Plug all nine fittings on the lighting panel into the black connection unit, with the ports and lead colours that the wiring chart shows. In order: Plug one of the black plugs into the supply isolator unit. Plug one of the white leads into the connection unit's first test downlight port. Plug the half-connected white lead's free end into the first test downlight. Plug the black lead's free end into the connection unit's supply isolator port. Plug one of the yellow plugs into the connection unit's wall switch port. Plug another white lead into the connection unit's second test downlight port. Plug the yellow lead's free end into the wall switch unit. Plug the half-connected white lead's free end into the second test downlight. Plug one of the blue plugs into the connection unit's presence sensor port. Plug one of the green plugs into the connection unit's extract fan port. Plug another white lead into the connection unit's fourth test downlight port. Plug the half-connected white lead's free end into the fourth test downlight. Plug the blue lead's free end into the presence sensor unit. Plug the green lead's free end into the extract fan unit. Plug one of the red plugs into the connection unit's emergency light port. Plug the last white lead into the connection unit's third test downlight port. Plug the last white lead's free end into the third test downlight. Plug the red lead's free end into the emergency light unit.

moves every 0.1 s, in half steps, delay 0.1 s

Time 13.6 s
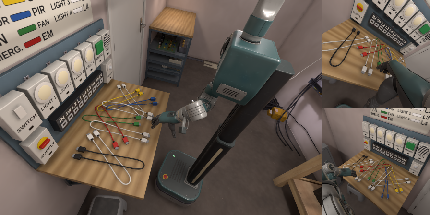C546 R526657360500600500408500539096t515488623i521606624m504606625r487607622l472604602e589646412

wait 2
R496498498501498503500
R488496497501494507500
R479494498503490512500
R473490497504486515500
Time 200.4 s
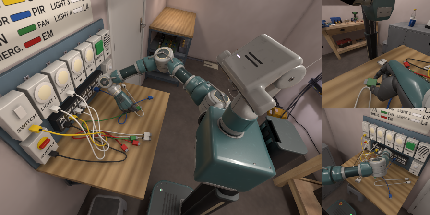C546 R485663404549579536556502417007t514532623i516563625m506544566r491540559l479540553e516593422

R478438525502434496500e468446462
R474446526502434496500m500501498r500501499l500501499e473434458
R467454527501432498500e475436457
R461462529503432499500e484454467
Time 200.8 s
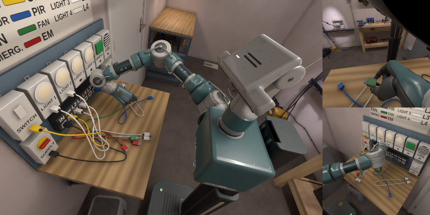C546 R479651411529579554588501452007t516532624i516563625m506544563r490541557l478541551e511581415

R458468532503434499500r500502499e492470479
R457472534503434499500e498476488
R457474534503432499500e507474494
R455476533503432499500
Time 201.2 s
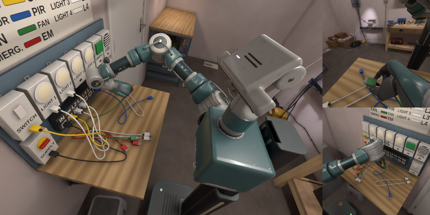C546 R469644418501578562600500498007t517532624i516563625m506545563r490543556l478541551e511574412

R448478534502432501500
R442482534500432500500
R434492532499432497500
R430502531499430497500e524514530
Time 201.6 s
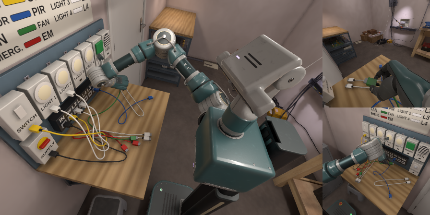C546 R456641426473578556590499544007t517532624i516563625m506545563r490543556l478541551e515571414

R442520527499430497500e535540550
R461536524498432499500e548558565
R482552521500434500500e559570569
R495558515500438500500e567574566
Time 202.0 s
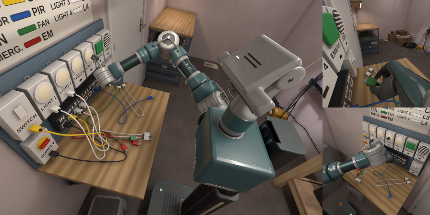C546 R444646431452580536558498581007t517532624i516563625m506545563r490543556l478541551e523580425

R492554514500448500500e552560546
R479540513500462500500
R468524508500480500500t502534484l500501500
R467510505500492500500
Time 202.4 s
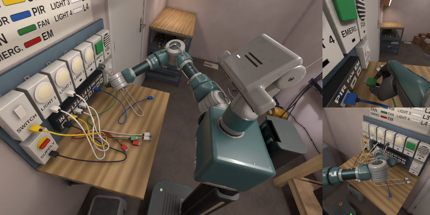C546 R441656434444580519529497596007t517532624i516563625m506545563r490543556l478541551e530588431

R480502502
hold
hold
R503498497
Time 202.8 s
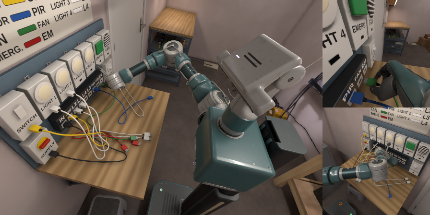C546 R437657435443580518527498596007t517532624i516563625m506545563r490543556l478542551e528589430

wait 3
R502498496
hold
hold
R497498497t501530487i506468485
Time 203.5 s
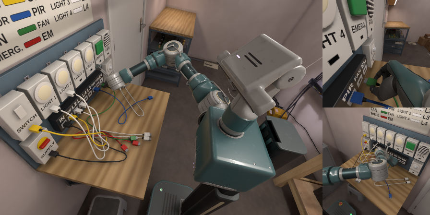C546 R437657434443580518527498596007t517532624i516563625m506545563r490543556l478542551e528589430

R492500499t501527489i505471487
R490502498498500499500t501526490i505472488
R492502499499500497500t501524491i505474489
hold
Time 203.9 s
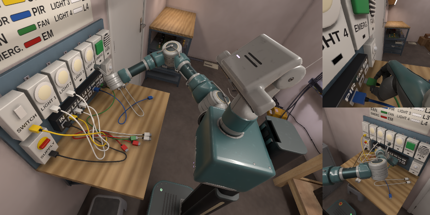C546 R435657434444581518528498596008t516531624i515563625m506545563r490543556l478542551e526589429

Rt501523491i505475490
Ri504476490
Rt500523492
hold
hold
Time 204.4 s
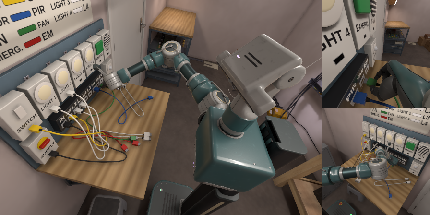C546 R435657434444581518528498596008t516531624i515563625m506545563r490543556l478542551e526589429

R497498501500492500500
R494496504500486500500
R493496506498488499500
R493498501t502522492i504477491
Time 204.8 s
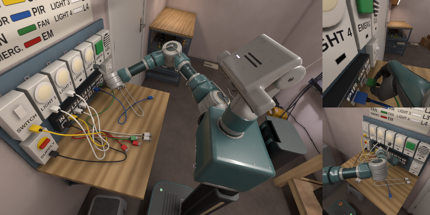C546 R434657435443581514522498598008t515530624i515562625m506545563r490543556l478542551e528589430

R490500498
R490500498
R494498499
hold
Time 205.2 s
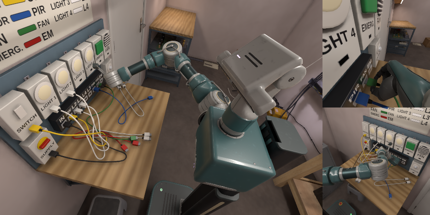C546 R432657436444582513521499598008t514531624i515563625m506545563r490543556l478542551e527589429

hold
R494496498503500508500t504526490i505473489
R494496498504500515500t505533485i507467484
R492496494t506534485i507466483
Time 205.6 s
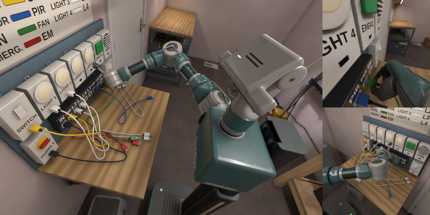C546 R432657436441580514521498598008t513531624i515563625m506545563r490543556l478542551e527590430

R486496492501500507500t506534484i507464481
R480496487
R475496483i507464482
R471496481t508533485
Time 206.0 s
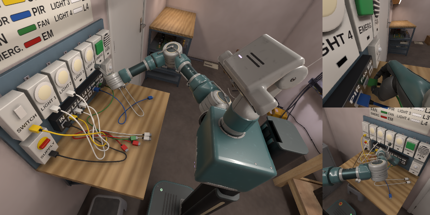C546 R431657436439577515522498597006t512533623i515564625m506545563r490543556l478542551e526590429

R469498480t507533485
R471498481
R471500481499496502500
R471500481
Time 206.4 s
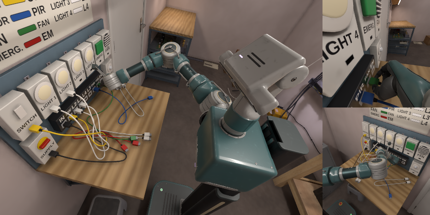C546 R429656434439577516523498597004t511538622i514569626m506545563r490543556l478542551e523590427

hold
R485500494
R496498500t509525487i509455480
R503498508
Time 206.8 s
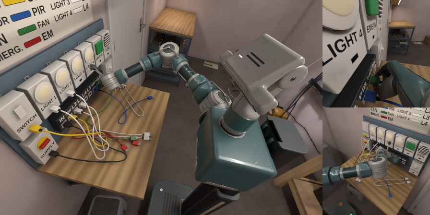C546 R428657434439577516523498597003t510541621i514572626m506545563r490543556l478542551e523590427

R507498509
R505498509
Rt508529486i508459482
hold
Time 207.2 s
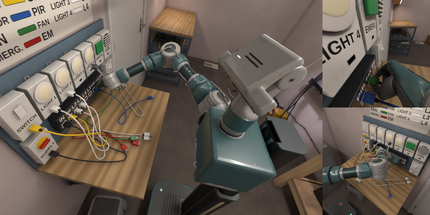C546 R429657435438577514521499598005t511537622i515568626m506545563r490543556l478542551e525590429

hold
R499498497t505524489i505471489
R501496494t502509497i502490498
R512488492t500501500i499501500
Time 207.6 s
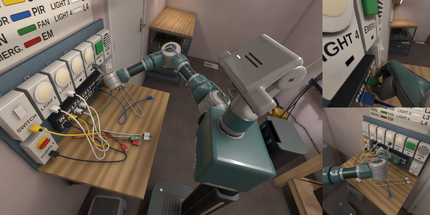C546 R429657435438577514521499598006t511535623i516567626m506545563r490543556l478542551e526590429

R526478491t500499500i499502500e518484508
R546472498500506500500t500499499i499502499e532486516
R557476514500516500500t500498499i500502499e534492517
R553504545498530499500t501492501i500504500m500499504r500499502l500499501e516504509
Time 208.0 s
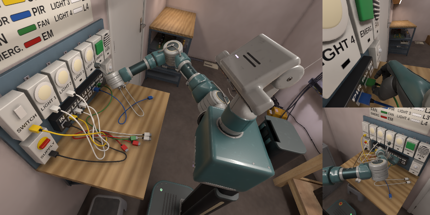C546 R435653435438577516524499597008t512534622i515569626m506545563r490543556l478542551e531588432

R544534569498544499500t502492502i500501500m500499506r500498506l501498505e496516500
R541558577498548499500t503493502i500499500m500500507r500499504l500498503
R541568570498546499500m500500506r500497504l501498505
R544570560500540500500m500500505r500498504l500500503e491550500
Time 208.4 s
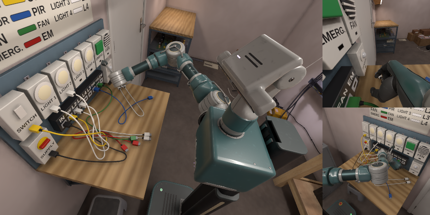C546 R445661449446578532551500586017t514526624i515571625m506544569r490541560l478540555e530593431

R543568551500536500500i500499500e489554500
R535554539500526500500m500500502l500500502
R522534525500518500500m500500502r500500502
R511516509
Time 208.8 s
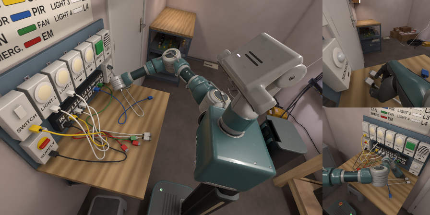C546 R452674460454578543569500572017t514525624i515570625m506543573r490539564l478540558e529600431

R504504500r500501501l501500501
R501498498500500500500r500501501
hold
R502498496
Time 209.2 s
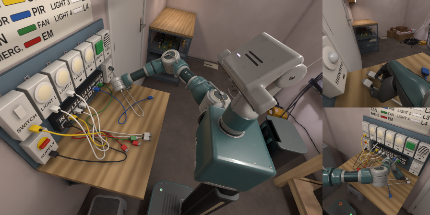C546 R453675461455578544571500571017t514525624i515570625m506543574r490540566l479540559e528601431

R501500498
R497506503
R492514509
R486524518501500498500
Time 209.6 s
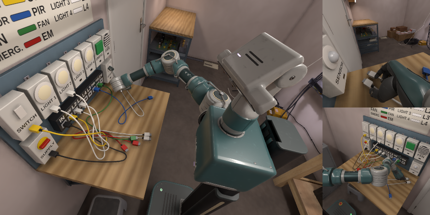C546 R452677462455578544571500571017t514525624i515570625m506543574r490540566l479540559e527602431

R484532521
R487532514
R496524505500500500500
R500510500
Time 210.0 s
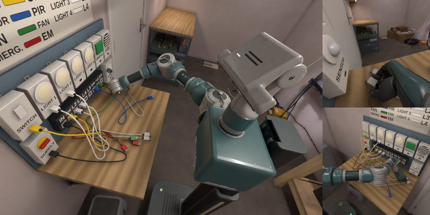C546 R449683466456578544571500571017t514525624i515570625m506543574r490540566l479540559e523606428

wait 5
R503498499
hold
hold
hold
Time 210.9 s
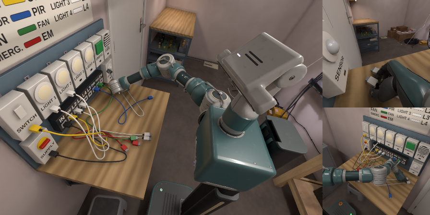C546 R449684466456578544571500571017t514525624i515570625m506543574r490540566l479540559e523606428

Rt501505500i500495500
hold
Rt501505500i500495500
Rt500504500i500494500
Rt501506498i501492498m500500499
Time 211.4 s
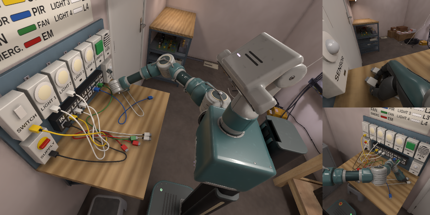C546 R449684466456578544571500571011t515529625i515566626m506543574r490540566l479540559e523606428

Rt502520493i503479492m500500497r500500497l500500498
Rt504533485i506468484
Rt504536483i506467483m500500497l500500497
R503488497t504536483i507467483m500500497r500500497
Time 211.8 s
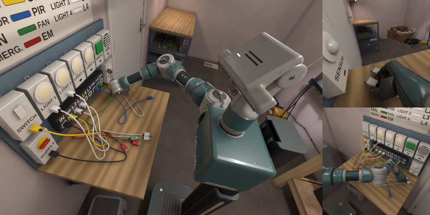C546 R449684466456578544571500571007t515531624i516563625m507543571r490540563l479540557e523606428

R503474497t504535484m500500497l501500498
R504452491500498500500i506466483m500500497r500500497l501501498
R507428479500496500500t506535484m500500497r500500497l500501498
R513412460500492500500
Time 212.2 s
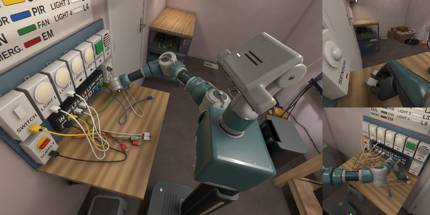C546 R450675464456578544570500572007t514531624i515563625m507544568r491540560l479540554e527601430

R521408437500488500500m500500497r500501497l500500498
R523412416502484501500
R520418404502480501500m500500497l500501498e528464510
R510426396502478501500m500501498r499501499e514464502
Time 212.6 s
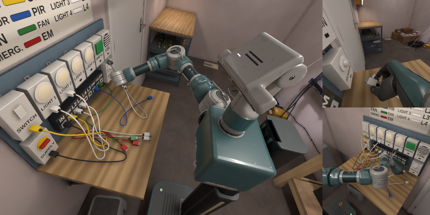C546 R454657449451578539561500579007t514531624i515563625m507544565r491541557l479541552e535593434

R499436391500478500500
R488448386500476500500
R477458381499474502500m500501499r500501499l500500499
R473476386499470502500
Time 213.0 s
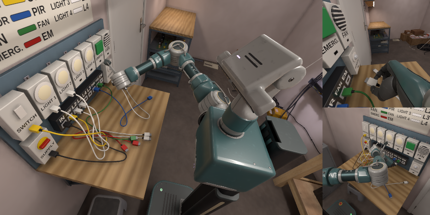C546 R452646429445577531549500587008t514531624i515563625m507545563r490542557l478542552e533589433

R470496398500464500500
R465522415501456498500e474496484
R459546428499446497500
R451556442498446499500
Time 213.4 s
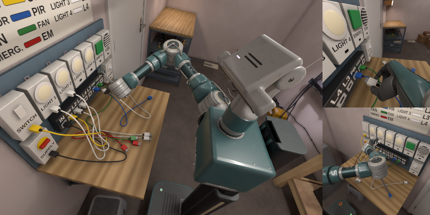C546 R443649407438578512518500598008t514531624i515563625m507545562r490542556l478542551e525587428

R442552457498454499500
R441534476500468500500
R451514492
R470502500
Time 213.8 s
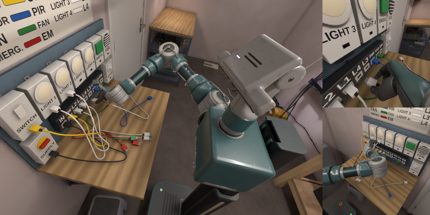C546 R432657401438578497495500600008t514531624i515563625m507545562r490542556l478542551e521590426

hold
hold
Rt507535483i507467483r500501500
hold
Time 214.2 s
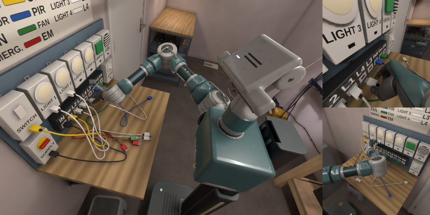C546 R430657401438578497495500600008t514531624i515563625m507545562r490542556l478542551e521591426

hold
hold
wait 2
R498500499500504500500t506533485i506468485
R494500498500508500500t506530487i506471487
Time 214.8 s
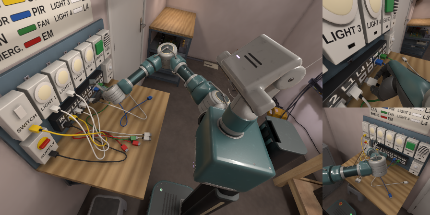C546 R430657401438578497495500600008t515532624i515563625m507545562r490543556l478542551e520591425

R491500496502510501500t505528488i505473488
R493500497503510499500t505526490i505474489
R496500498t504525490i505475490
Rt504524491
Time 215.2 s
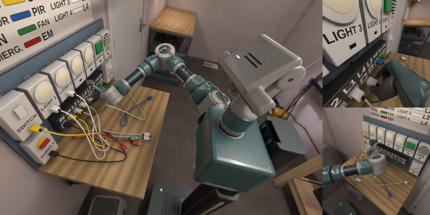C546 R428657401438578502502499600008t516531624i515563625m507545562r490543556l478542551e517591423

Rt503524491i502476490
Rt506522492i493476489
Rt510521492
Rt510520493i504481493
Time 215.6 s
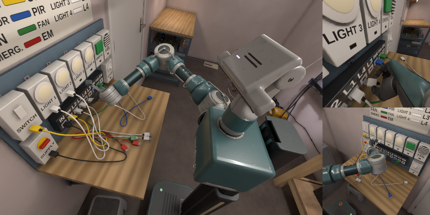C546 R428657402438578502502499600008t514531624i515563625m507545562r490543556l478542551e517591423

Rt505518494i503483494
Rt501516495i502485495
Rt499515496i502486496
Rt499514496
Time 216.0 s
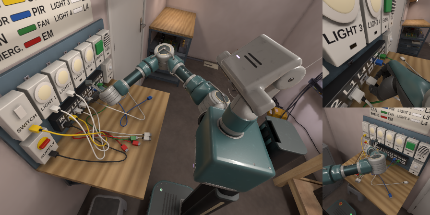C546 R428657402438578502502499600009t519531624i515564625m507545562r490543556l478542551e517591423

Rt499513496i502487496
hold
hold
Rt500512497
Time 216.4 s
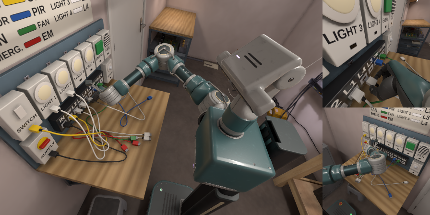C546 R428657402438578502502499600009t517531624i515564625m507545562r490543556l478542551e517591423

Ri502487496
R499498497503500497500
R497498497507498494500
R496498494509496493500
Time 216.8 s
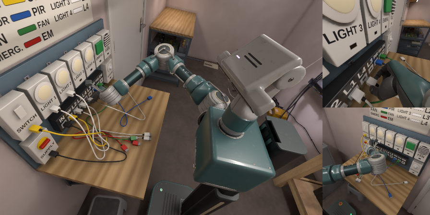C546 R428657402439579503502498600009t517531624i515564625m507545562r490543556l478542551e516591422

R498500495509496495500
R499500497506498496500
hold
R498498499
